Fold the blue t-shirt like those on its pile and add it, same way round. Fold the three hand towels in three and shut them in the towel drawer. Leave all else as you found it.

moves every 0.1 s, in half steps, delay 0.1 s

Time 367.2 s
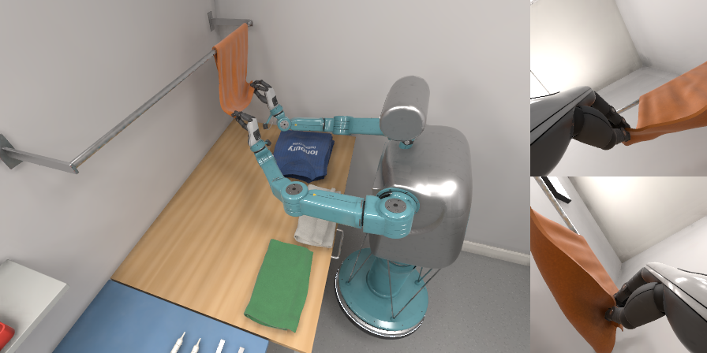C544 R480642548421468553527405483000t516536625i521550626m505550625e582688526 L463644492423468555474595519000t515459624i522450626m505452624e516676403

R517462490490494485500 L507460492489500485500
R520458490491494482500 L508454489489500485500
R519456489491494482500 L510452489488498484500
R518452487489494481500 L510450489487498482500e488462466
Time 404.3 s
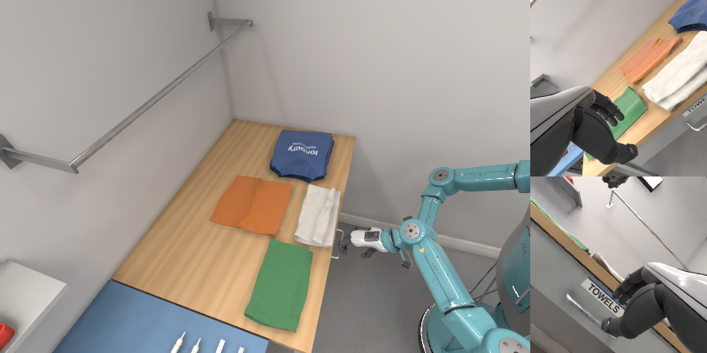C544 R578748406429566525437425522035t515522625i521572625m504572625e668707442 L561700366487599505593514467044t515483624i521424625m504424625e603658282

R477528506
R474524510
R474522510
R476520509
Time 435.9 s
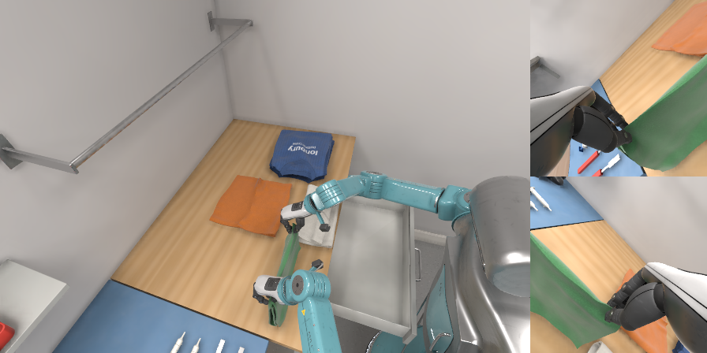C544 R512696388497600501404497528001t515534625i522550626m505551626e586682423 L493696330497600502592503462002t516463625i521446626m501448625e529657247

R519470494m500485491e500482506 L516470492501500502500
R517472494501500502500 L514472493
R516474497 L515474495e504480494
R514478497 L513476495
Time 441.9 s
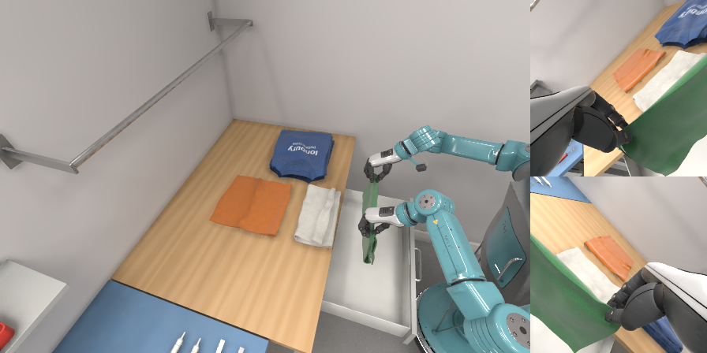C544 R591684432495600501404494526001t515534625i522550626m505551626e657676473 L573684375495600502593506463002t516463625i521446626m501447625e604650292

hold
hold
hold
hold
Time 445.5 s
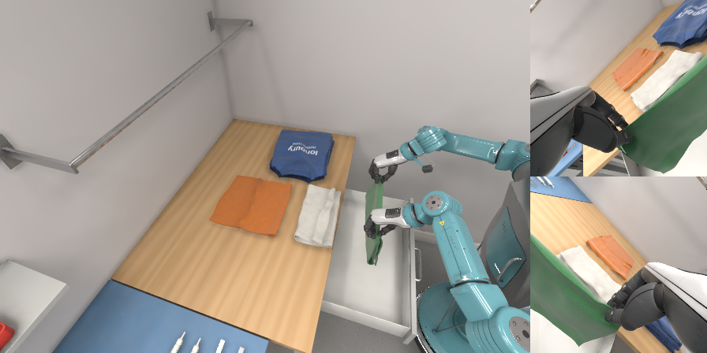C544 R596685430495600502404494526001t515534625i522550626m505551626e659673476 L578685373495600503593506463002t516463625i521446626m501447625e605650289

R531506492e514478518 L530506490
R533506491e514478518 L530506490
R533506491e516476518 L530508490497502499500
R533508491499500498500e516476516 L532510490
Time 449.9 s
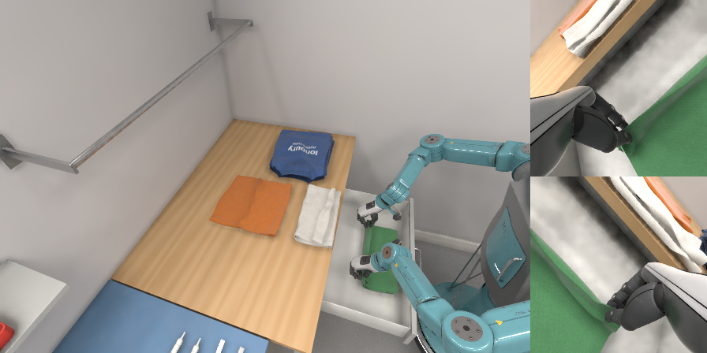C544 R597754431518598495405518526001t515534625i522550626m505551626e665688477 L578755373517598493591482463001t516464625i521447626m502448625e604681298

R487522506499500498500 L486520502499500498500
R487518506501500497500 L488520502499500496500
R493512504501500497500
L496504499
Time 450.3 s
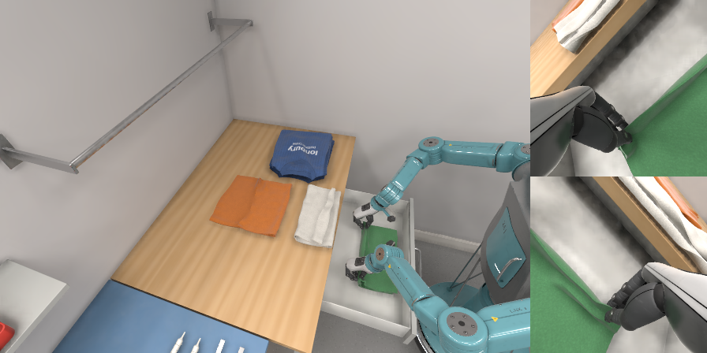C544 R594758431519598494406520526001t515534625i522550626m505551626e663690474 L575759374519598492590479463001t516464625i521447626m502448625e604682301

hold
L497502499
R499504503t505540480i496474486 Li498527486
R495502504501500502500t503528488i498485492m500495495 L494502500501500502500t502473488i499516492m503504496
R493502504501500504500t501503498i500509501m499512500 L490500501502500506500t500499498i500494499m501490500
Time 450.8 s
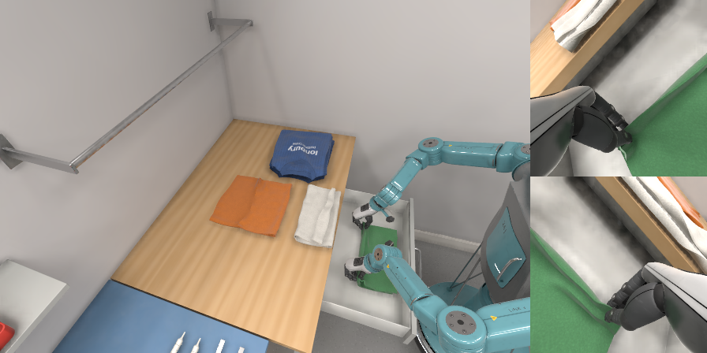C544 R594759432520598495406520526001t515534625i522550626m505551626e663690474 L574759374519598492590479463002t516464625i521447626m502448625e604683301

R491502505502500506500t500485500i500523501m499523500e499496503 L490500503502498508500t498517500i499481500m502480500
R491502505502500508500t500481500i501522500m499521500e498496501 L490500503502498506500t498521500i498478499
R490500503502500508500t500480500i500521498m500516499 L490500503502500506500t498522500i499480499m501483500
R490500501502500506500t500486499i500509499m500506500 L490500503502502506500t499509499i500491499m501492500
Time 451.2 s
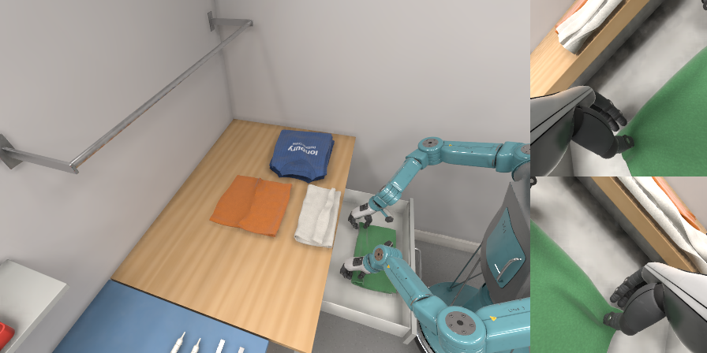C544 R592759433516599496405516526030t515525625i521568627m504571626e663690474 L572759375515599494592483463029t516475625i521431626m504431625e604683301

R490500501502498506500t500491499i500502500 L490500503502500506500t500502500i500498500
R490498501502498506500t500495499i500498500 L491500505502500506500t500498500
R490498503500500506500m500499500 L491498505502500506500
R490500503500500506500t500502500 L490498503504500505500i500501500
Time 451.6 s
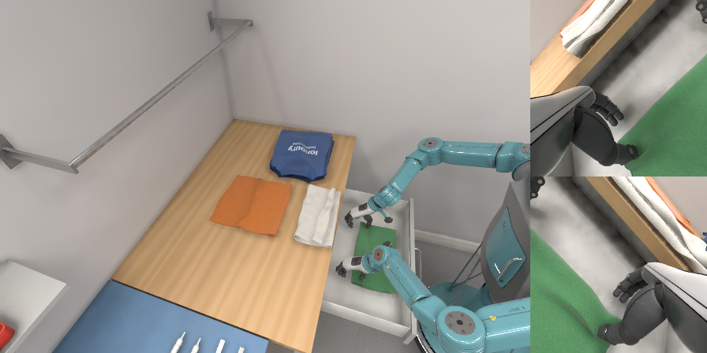C544 R590759433512599497404512526050t515511624i521577626m504577626e663690474 L570759376511599495592488463046t515484624i521423625m505423625e604684301

R490500503502500508500t500506501 L490498503504500507500
R490498503502500508500 L490500503502500508500
R490498503502500506500t500505501 L493498504502500506500
R490498503502500506500t500504501 L491498505502500506500
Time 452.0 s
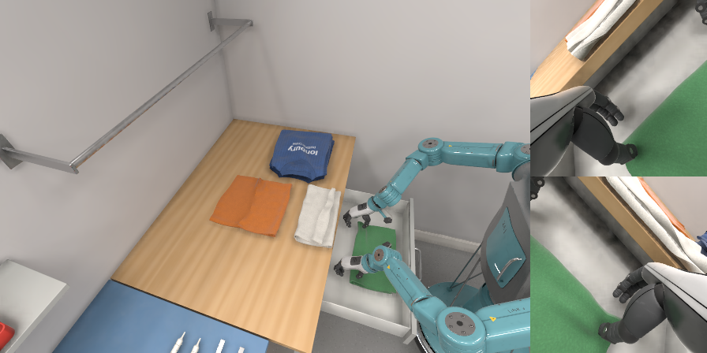C544 R587758434506600498404506526045t515515624i521576625m504576626e663691474 L568759377506600497592494463044t515483624i521424625m505423625e604684301

R490498501502500506500t500503500 L490496503502500506500
R492496502502500506500 L490494503502500506500
R494484502t499500500 L494484502
R498472501t500499500 L498472501e496480495
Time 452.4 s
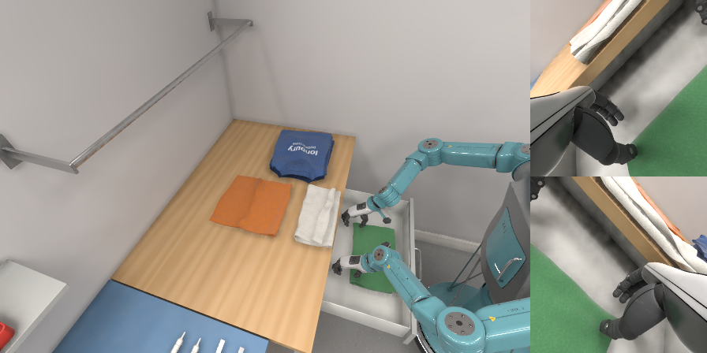C544 R585758434503600500403503526042t515519624i521576625m504576626e663691474 L566758377502600499593497462044t515483624i521424625m505423625e604685301

R500462500 L500462500e495474491
R502456499t500499500 L502456499e494474489
R508450498 L508452498500500500500e496474487
R513444496 L513446496e497472484
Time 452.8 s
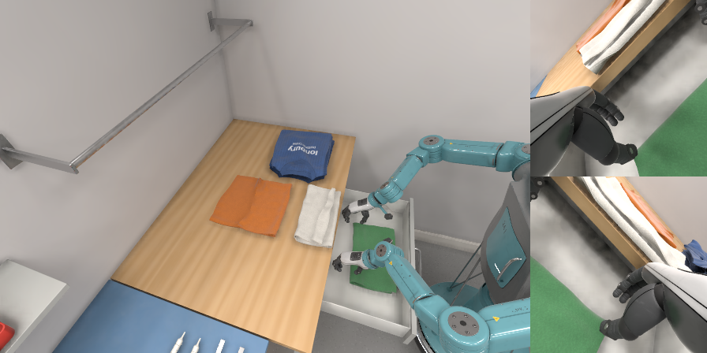C544 R585749434502600500403502526043t515518625i521576625m504576626e663686476 L566749377502600499593498462044t515483624i521424625m505423625e603679299

R515442495 L515442495e499470484
R513440496 L513440496e498468486
R508440498 L508440498
R502440499500502500500 L502440499
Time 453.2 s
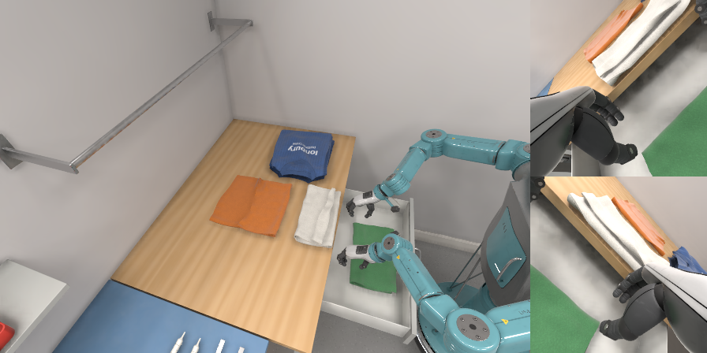C544 R588736433502600500403502526043t515518625i521576625m504576626e664680479 L569736376501600499593498462044t515483624i521424625m505423625e603672296

R496440501e495466504 L496440501
R492444502 L494442502
R490448503 L490448503
R488454502 L489456504
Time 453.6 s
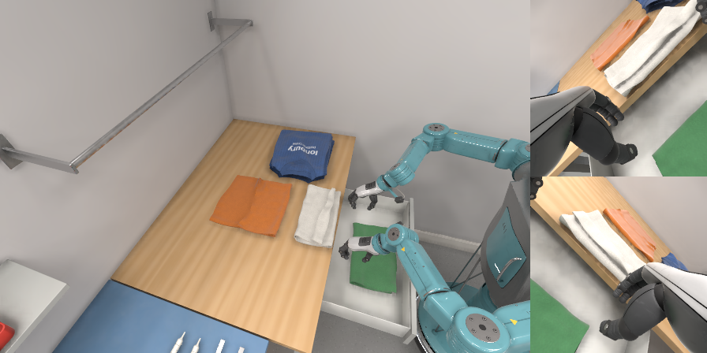C544 R587724434501600500404501527043t515518625i521576625m504576626e663674479 L568724377501600499593498462044t515483624i521424625m505423625e602666295

R489460504 L487460504
R489468504 L489466504
R492482502 L494480502
hold
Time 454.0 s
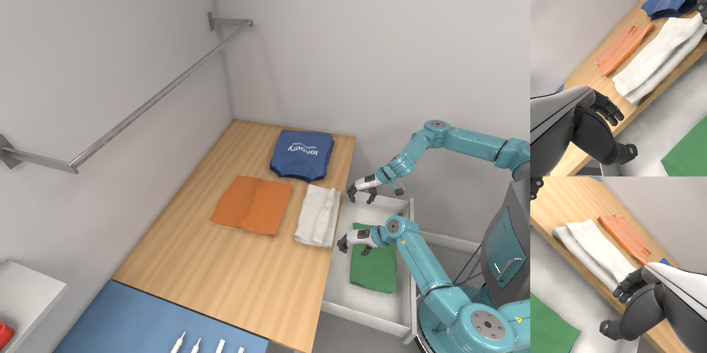C544 R585716434502600500404502527043t515518625i521576625m504576626e662671479 L566716377502600499593498462044t515483624i521424625m505423625e602663296

hold
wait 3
L498502501
hold
hold
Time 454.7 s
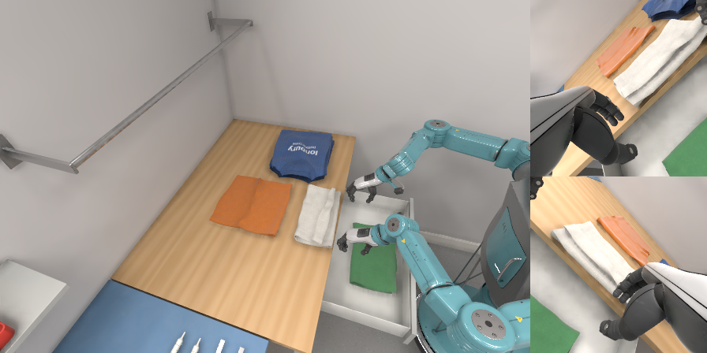C544 R585716434502600500404502527043t515518625i521576625m504576626e661671479 L565716377502600499593498462044t515483624i521424625m505423625e602663296

hold
B504500500
B516499500
B531497500
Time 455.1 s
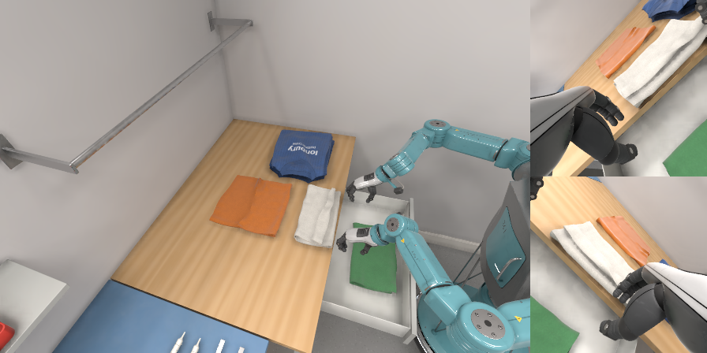C544 R583715435501600500404501527043t515518625i521576625m504576626e659671480 L563715378501600499593499462044t515483624i521424625m505423625e599663297

B544496500
B552495500
B553495501
B547496501
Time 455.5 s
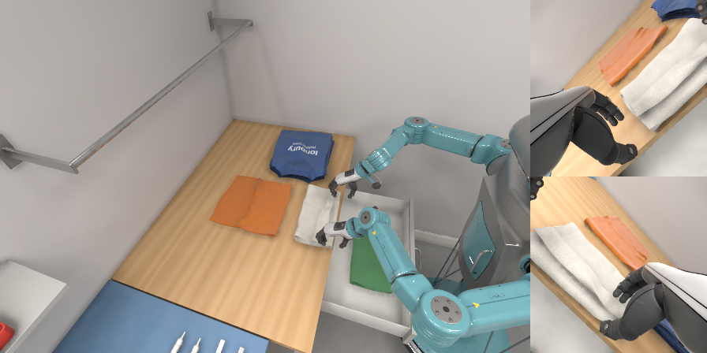C544 R562716444502600500404502527043t515518625i521576625m504576626e639671488 L543716387502600499593498462044t515483624i521424625m505423625e580663306

R502498499 B536497500
B521498500
hold
hold
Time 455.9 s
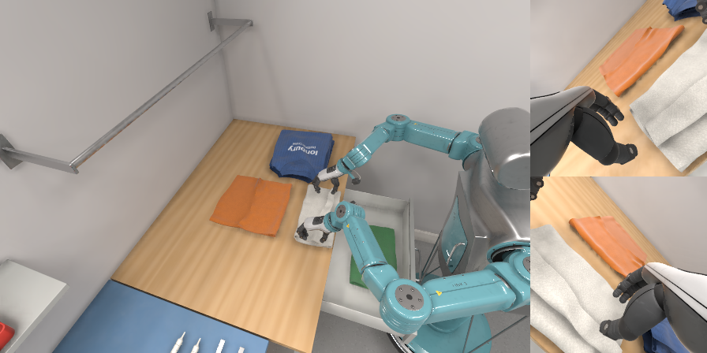C544 R552716448502600500404502526043t515518625i521576625m504576626e629671493 L532716391502600499593498463044t515483624i521424625m505423625e570663310

hold
hold
hold
hold
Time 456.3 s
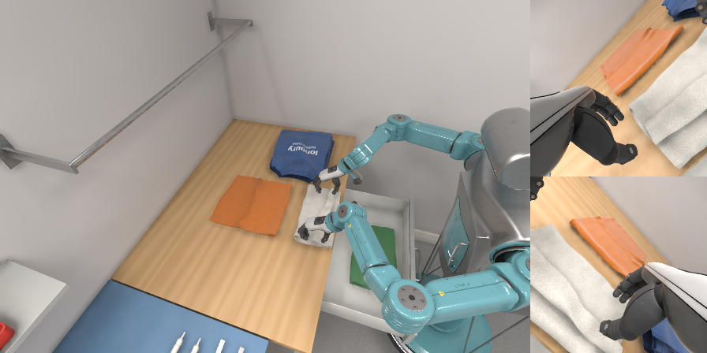C544 R553716448502600500404502526043t515518625i521576625m504576626e629671492 L533716391502600499593498462044t515483624i521424625m505423625e570663310

R492502507499500498500 L492500509499500498500
R480504517 L483504518
R474506525499500496500 L476506524499500496500
R471504526498500494500 L475506527499500496500
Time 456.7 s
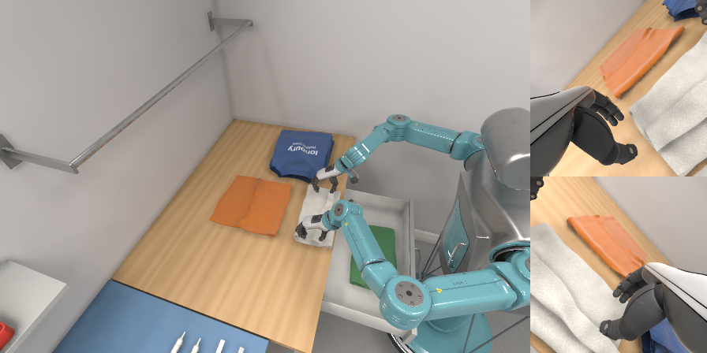C544 R550716450503600499404503527043t515518625i521576625m504576626e629671492 L531716393503600499593497462044t515483624i521424625m505423625e570664312

R466504530498500494500 L471504528499500496500
R464506532499500496500 L468506531498500494500
R466508532499500496500 L468506531498500494500
R467506529499500496500 L472506530499500496500
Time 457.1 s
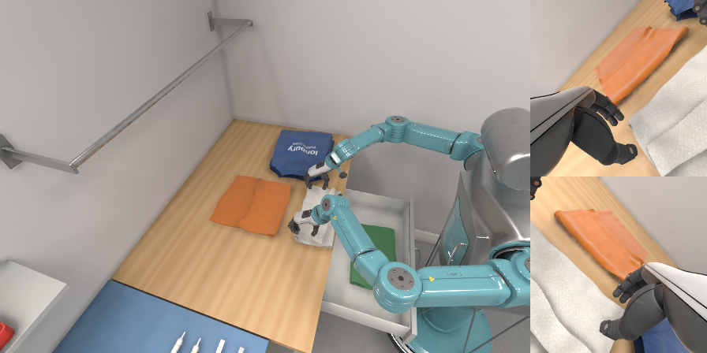C544 R542718458508600498404508526043t515518625i521576625m504576626e626671489 L524718401508600497592491463044t515483624i521424625m505423625e569665324

R473504526499500496500 L474504525499500498500
R479504519 L481504519499500498500
R489502510 L489502510
R497500503500500500500
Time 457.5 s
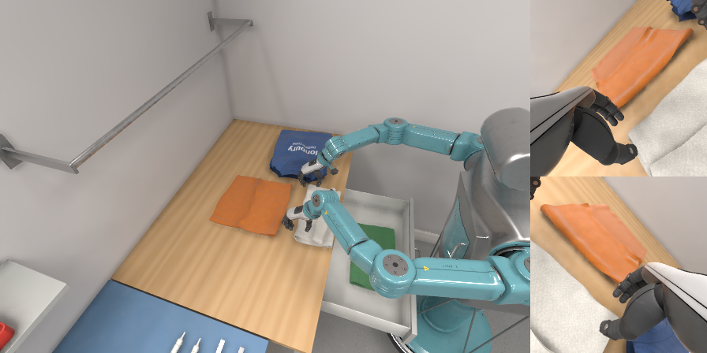C544 R538718462510599497404510526043t515518625i521576625m504576626e624671487 L520718405510599496592489463044t515483624i521424625m505423625e569666331

hold
hold
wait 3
L502500499
hold
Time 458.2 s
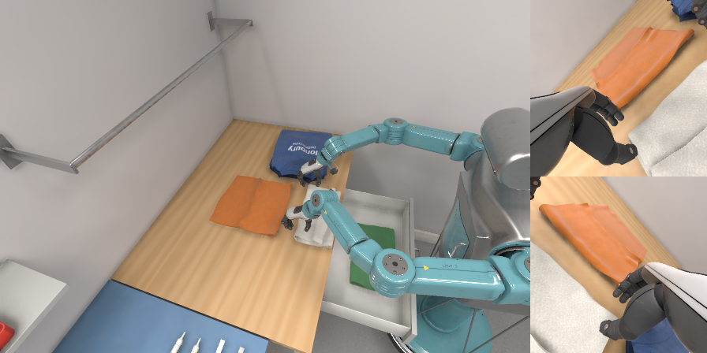C544 R538718462510599497404510526043t515518625i521576625m504576626e624671487 L520718405510599496592490463044t515483624i521424625m505423625e569666331

hold
hold
R497506503 L497504505
R492512507 L495510510
R490516507499502498500 L494516513499502498500
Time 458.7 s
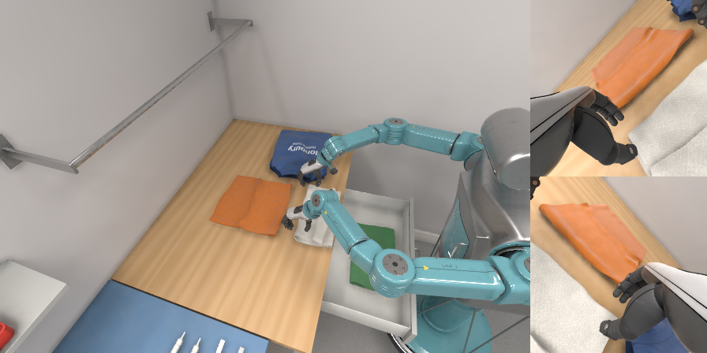C544 R537719462510599497404510526043t515518625i521576625m504576626e624672486 L520719405510599496592490463044t515483624i521424625m505423625e569666332

R490518509 L494520513
R492522509499502498500 L494522513
R494526506499504498500 L495524510499500498500
R497526503 L497526505
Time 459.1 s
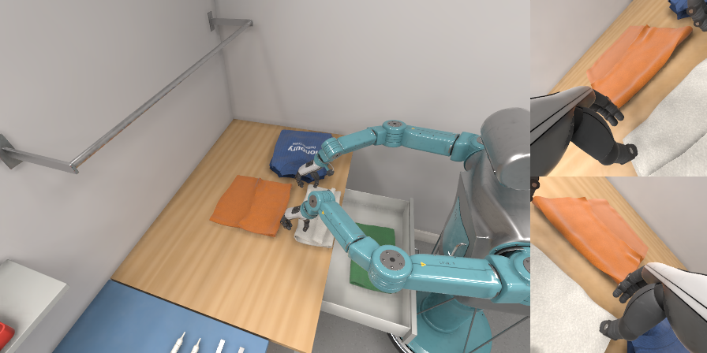C544 R536723464511599496405512528043t515518625i521576625m504576626e622674484 L518723408511599496592489462044t515483624i521424625m505423625e570669336

R498526501 L499526503
R500524500e499504498 L500524500e501504504
R500524500 L500524500
R501520502 L500520500
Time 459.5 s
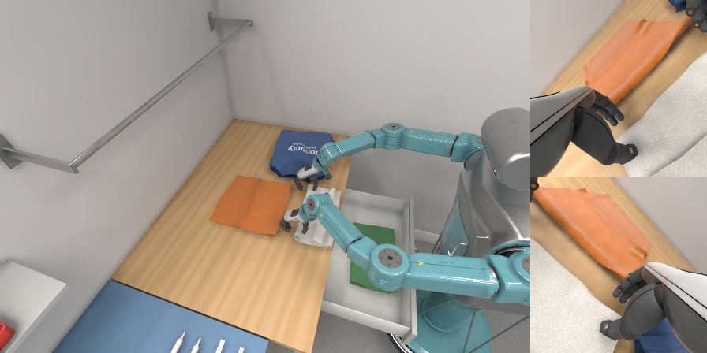C544 R535729464512599496405512529043t515518625i521576625m504576626e622675483 L518729409511599496592488462044t515483624i521424625m505423625e570670337

R500518500 L500518500
L500508500
hold
R500502500 L500502500
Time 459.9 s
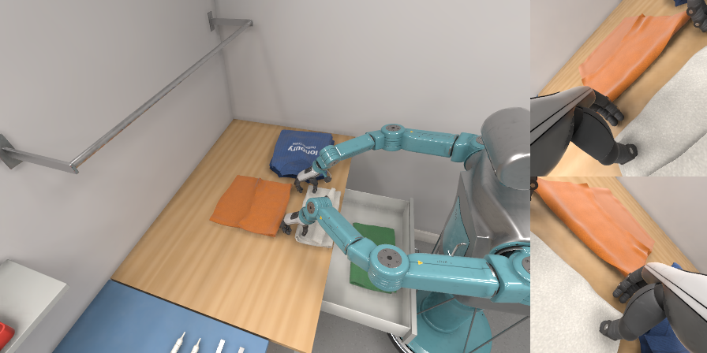C544 R535732464512599496405512529043t515517625i521576625m504576626e622676483 L518732409511599496592488462044t515482624i521424625m505423625e571672338

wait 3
Rt500505500i500495500m500494500 Lt500496500i500504500m499504500
R500500500501500502500 L500500500501502502500
R502500499501500504500t500505500i500495500m500494500 L502500499t500496500i500504500m500504500
R504500501t500505500i500495500m500494500 L503500497501500504500t500496500i500504500m500504500
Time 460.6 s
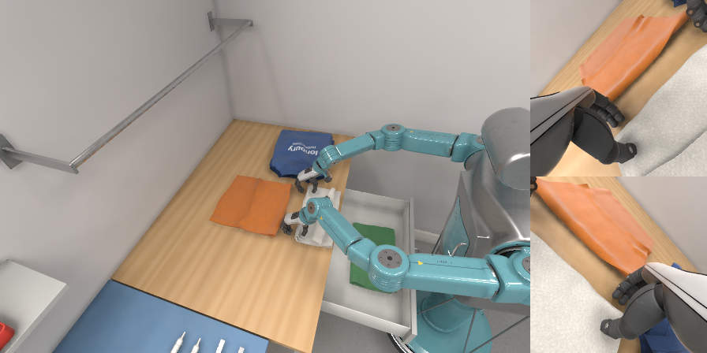C544 R535731464511599496405511529035t515520625i521571625m504570626e623677484 L519731409511599496591489461038t515480624i521427625m504427625e570672337

R506500500501500502500t500505500i500495500m500494500 L503500497t500496500i500504500m500504500
R506500498501500502500t500505500i500495500m500494500 L505500496501500502500t500496500i500504500m500504500
R506502498501500502500t500505500i500495500m500494500 L506500498501500502500t500496500i500504500m500504500
R506502498501500504500t500506500i500495500m500494500 L506500498501500502500t500496500i500504500m500504500
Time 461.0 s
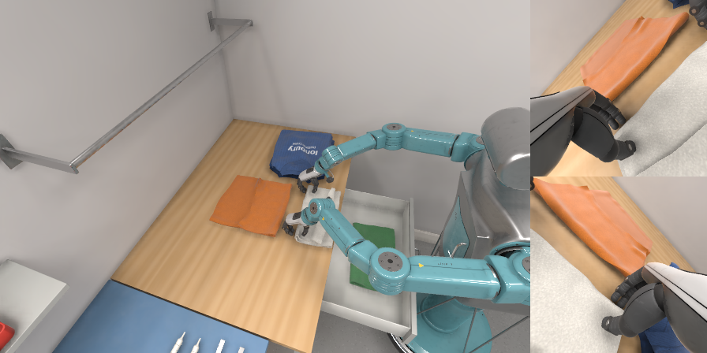C544 R537731464509600497405510529024t515525625i521565625m504563626e624677485 L520731408509600497592491461029t515476624i521432625m504432625e570672335

R506500498t500506500i500495500m500494500 L505500496501500502500t500496500i500504500m500504500
R506500498501500502500t500506500i500495500m500494500 L505500496501500502500t500496500i500504500m500504500
R506500498t500507499i500495500m500494499 L506500498501500502500t500496500i500504500m500504500
R506502498501500502500t500507499i500495500m500494499 L506498498501500502500t499496500i500504500m500504500
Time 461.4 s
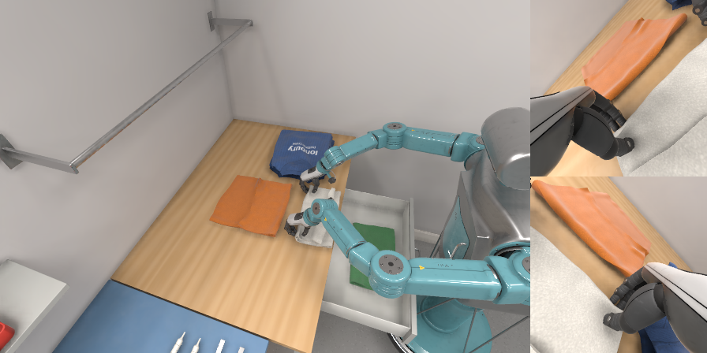C544 R538731464507600498405508529012t515530625i521559626m504556626e625677487 L521731407507600497592492461020t516471624i521437625m504437625e570671333

R506502500t500507500i500494500m500494500 L506498498501500502500t499496500i500504500m500504500
R508502499501500502500t500506500i500494500m500495500 L506500498501500502500t500496500i500504500m500504500
R508502498501500502500i500493499m500494499 L505500496501500502500t500496500i500505500m500504500
R508502498501500502500t500503499i500492499m500493499 L505500496501500502500t500496500i500505500m500505500
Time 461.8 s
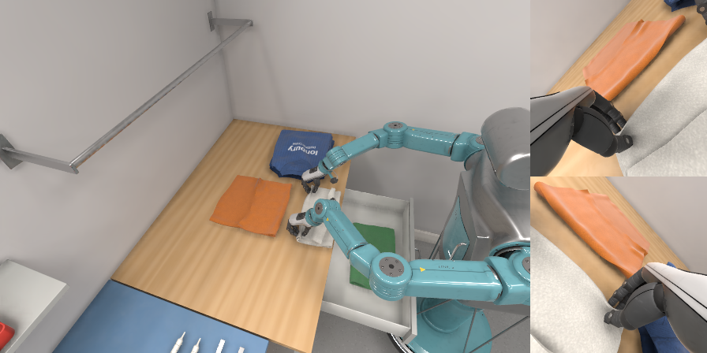C544 R539730463506600498404506529007t515532626i521556627m504553627e626677488 L522731407506600498592494461013t515468624i521441625m504440625e570671331

Ri500492498 L504500499501500502500t500495500i500506500m500505500
Rt501513497i499493498m501495498 Lt500494500i500507500m500506500
Rt503529490i498486493m501492494 Lt500497499i500508499m500507499
Rt505542481i497478488m501487491 Lt500498499i500510498m500508499
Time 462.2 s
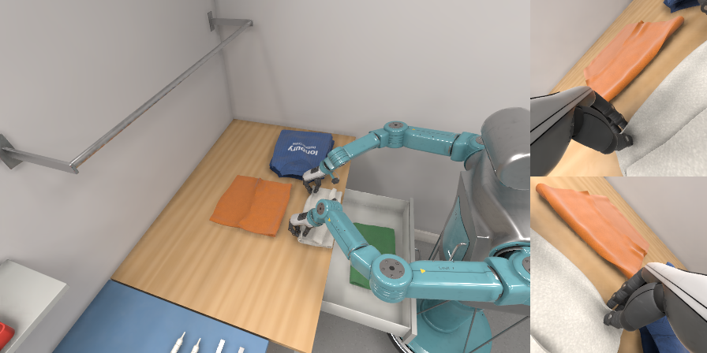C544 R540730463505600498404505529004t514531626i522551626m504550627e627677489 L522730407505600498592495461009t515467626i521444627m504443627e570671330

Rt506545477i497476486m501485490 Li500506498m500508498
Rm501484491 Lm501508499
Rt506543478 Lt501480494i499512495m501507496
Lt503465487i497520491m501511493
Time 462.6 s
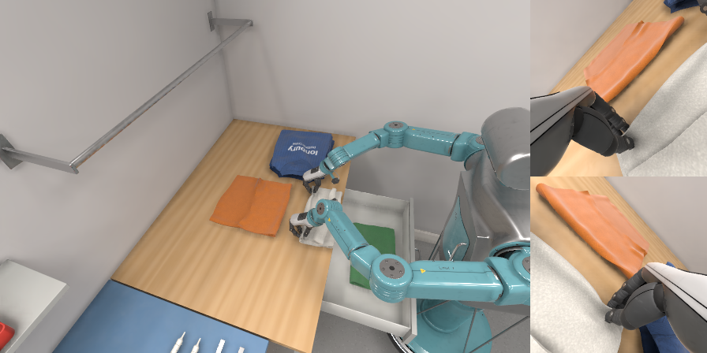C544 R540730463505600498404505529002t514534625i521550625m504551627e627677489 L522730407505600498592495461007t515471625i522451625m504448627e570671330

Lt505455479i496526486m501515490
hold
hold
Lt505457479i496527485
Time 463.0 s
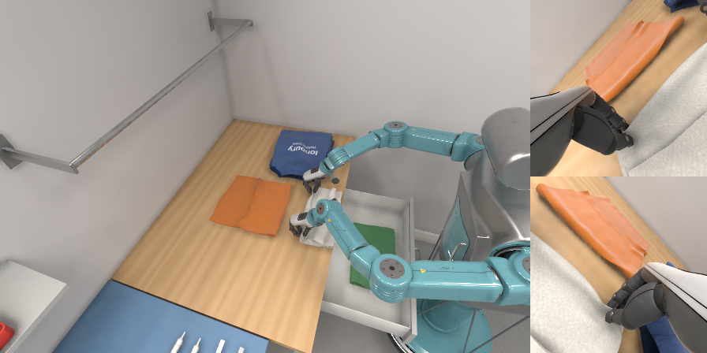C544 R540730463505600498404505529002t514534625i521550625m504551627e627677489 L523730407505600498592495461004t516467625i522449626m505448627e570671330

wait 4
R503494501 L499492498
R505484503 L499482496
R507476502 L501474496
R506472500 L503470495
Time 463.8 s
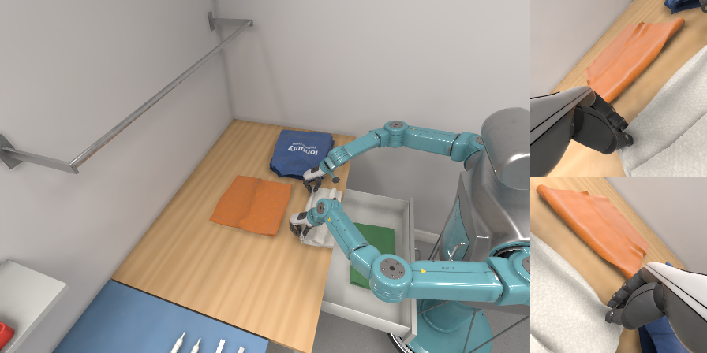C544 R540728463505600498404506529001t514534625i521550625m504551627e628676490 L522728406505600498592495461004t516467625i521449626m505448627e569670329

R506466500 L503468495
R508464499501500502500 L503464497
R512462498 L507462496501500502500
R512460498501500504500e508476512 L509460495501500504500e498474486
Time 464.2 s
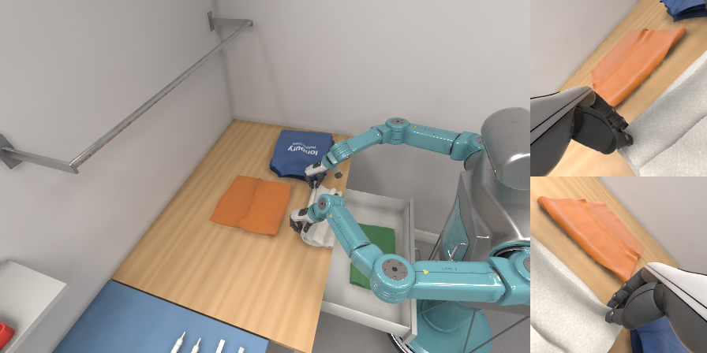C544 R542721463504600498404504529001t514534625i521550625m504551627e629673492 L523720406505600498592495461004t516467625i521449626m505448627e569666327

R511458496501500504500 L511458494502500506500
R514456498503500503500 L515456493501500504500
R516456497501500504500 L515456493501500504500
R517456495501500504500 L517456493501500504500
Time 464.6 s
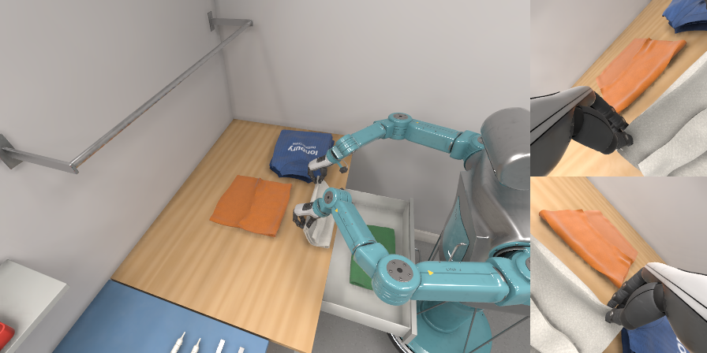C544 R545711462501600500404501529001t514534625i521550625m504551627e631668494 L526711405501600500592499461004t516467625i522449626m505448627e569661324

R519456494501500504500 L518456492501500504500
R521458493501500504500 L522458491
R523460493 L522460491501500502500
R523460493501500502500 L522460491501500504500i496529484e503474484
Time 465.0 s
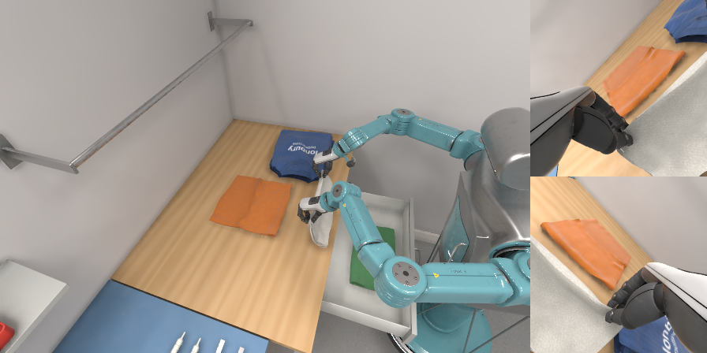C544 R549702460498600500404498529001t514534625i521550625m504552627e633665496 L530702403499600500592502461004t516467625i522449626m505448627e569657321

R521460493501500502500 L520460491
R519460494501500502500 L518462492501500502500
R515464495 L515464495
R512466498503500501500 L511466496
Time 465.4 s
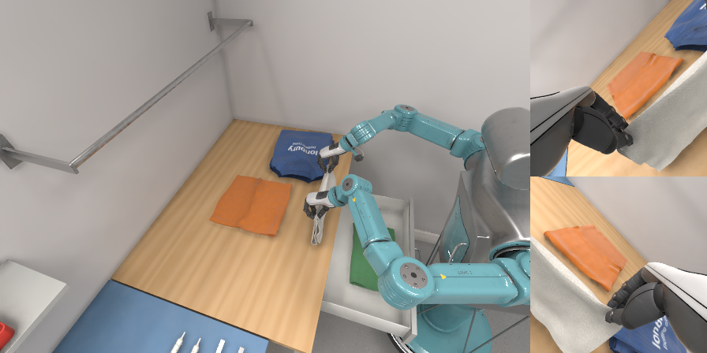C544 R553694459496600501404496529001t514534625i521550625m504552627e634661497 L535694401496600501592504461004t516467625i522449626m505448627e570652318

R510468499 L509466495501500502500
R510470497e503478501 L509470495
R508474498 L507474496
R506480498501500502500 L505478496
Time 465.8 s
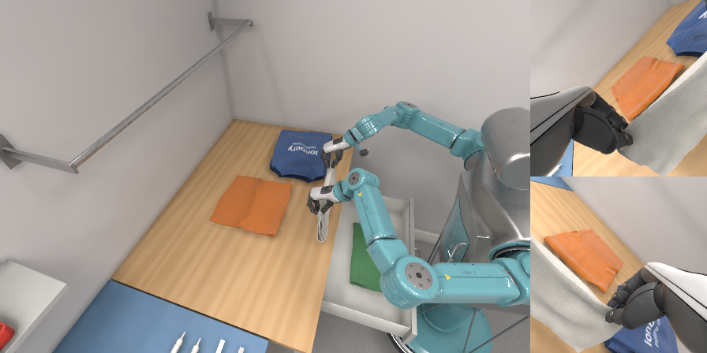C544 R555687458496600502404495529001t514534625i521550625m504552627e635659497 L536688401495600502592505461004t516466625i522448626m505448627e570650318

R504488499 L504486499
hold
hold
R499500503
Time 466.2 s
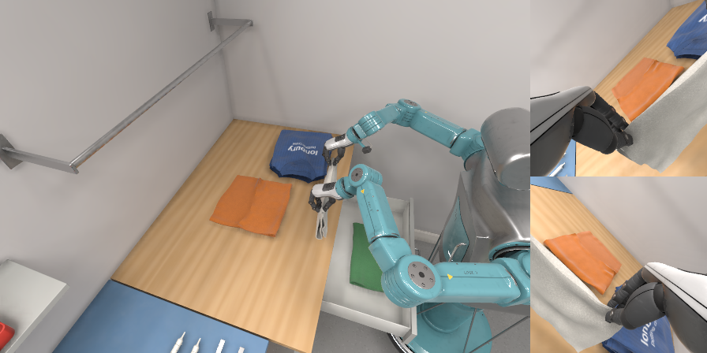C544 R556685458495600502405494529001t514534625i521550625m504552627e635657498 L537684401495600502592505461004t516466625i522448626m505448627e570649318

hold
hold
hold
hold
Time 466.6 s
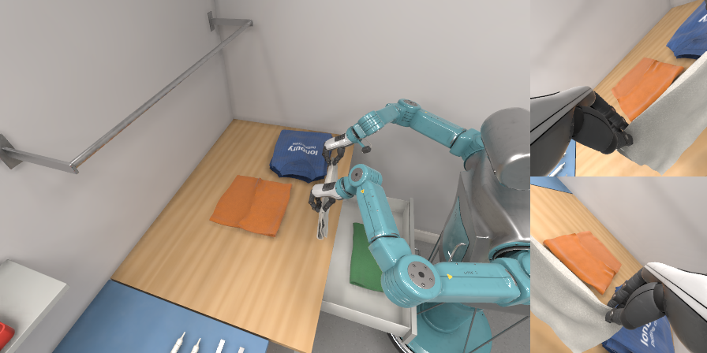C544 R556684458495600502405494529001t514534625i521550625m504552627e635657498 L537684401495600502592505461004t516466625i522448626m505448627e570649318

hold
hold
hold
hold
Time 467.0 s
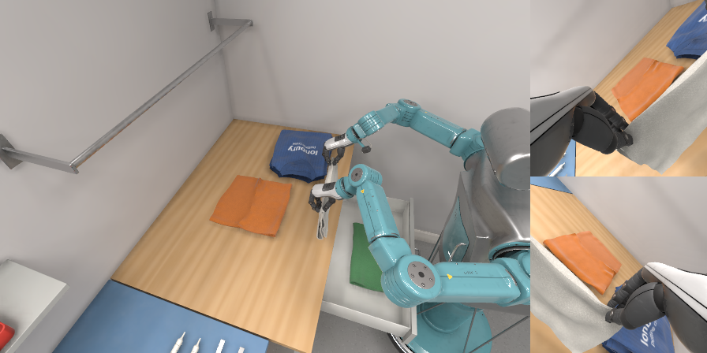C544 R556684458495600502405494529001t514534625i521550625m504552627e635657498 L537684401496600502592505461004t516466625i522448626m505448627e570649318

hold
hold
hold
hold
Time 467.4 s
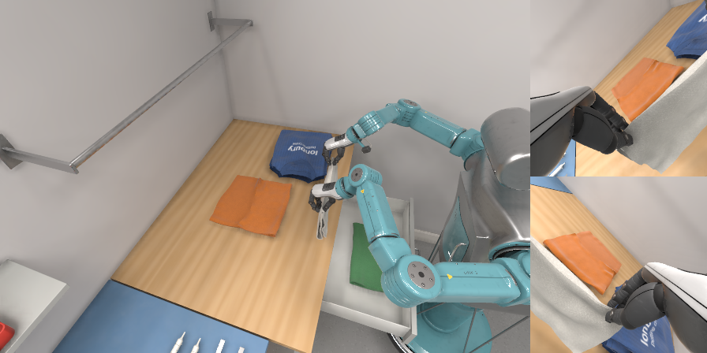C544 R556684458495600502405494529001t514534625i521550625m504552627e635657498 L537684401496600502592505461004t516466625i522448626m505448627e570649318

hold
hold
hold
hold
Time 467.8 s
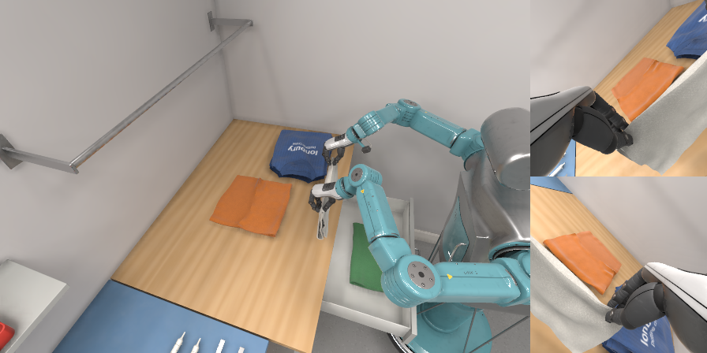C544 R556684458495600502405494529001t514534625i521550625m504552627e635657498 L537684401496600502592505461004t516466625i522448626m505448627e570649318

B499500500
B492502499
B479504497
B464507495
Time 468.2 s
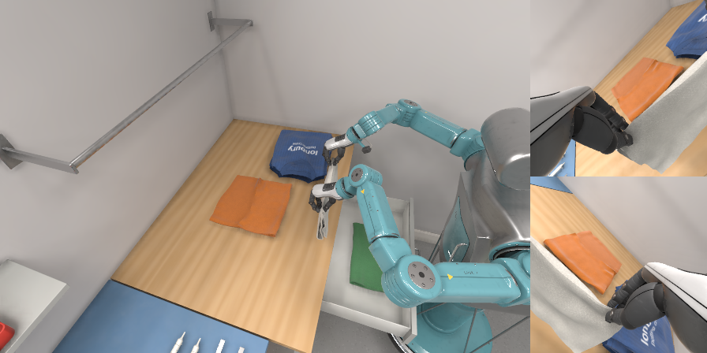C544 R558685457495600502405495529001t514534625i521550625m504552627e639657496 L539685400496600502592504461004t516466625i522448626m505448627e574649316

B453510493
B448511492
B449510492
B456509493
